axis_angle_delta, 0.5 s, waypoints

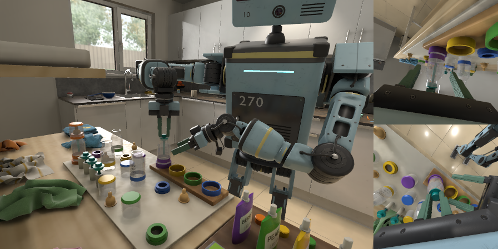R 332 -310 158, 1 0 -100, -60 80 -1, 19. L 313 -257 104, 29 -81 -51, 95 33 1, 72. Base. Camera 907 128 380, -83 -49 -25, -51 86 3

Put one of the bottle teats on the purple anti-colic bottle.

right position: 0.0 0.0 0.1; gripper: 3.3
left position: 0.0 0.0 0.0
base: 0.0 0.0 0.0
